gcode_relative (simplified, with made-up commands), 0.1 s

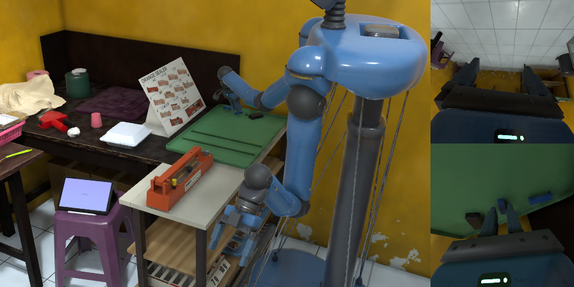R 459 -671 39, -24 -31 -92, 79 -61 0, 23. L 228 544 118, 23 52 -82, -91 41 0, 94. Base. Camera 35 1485 932, 22 -87 -45, -97 -25 2

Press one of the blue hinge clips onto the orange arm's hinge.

T1 G91 G1 X-0.1 Y0.5 Z2.3 A1.9 B0.5 C4.4 S22.8
